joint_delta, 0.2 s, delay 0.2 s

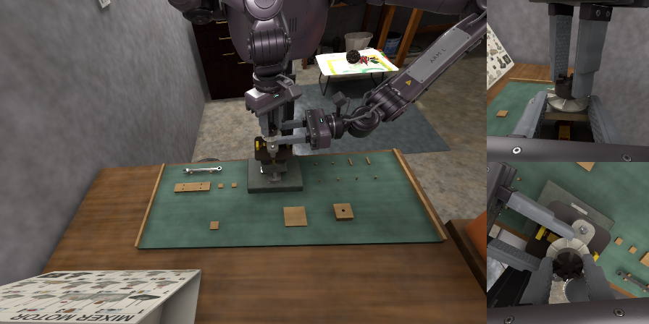R joints 129 14 -120 115 -57 26 -30, 397 -26 221, 0 0 -100, 62 -79 0, 33. L joints 79 57 -122 114 16 32 -119, 397 -4 197, 2 -100 -8, -100 -2 0, 45. Torso joints 749. Base. Camera 879 -22 623, -66 -13 -74, -6 99 -13

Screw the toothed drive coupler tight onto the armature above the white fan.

R453517551491432477961494 L499499500500501498500499 B500500500
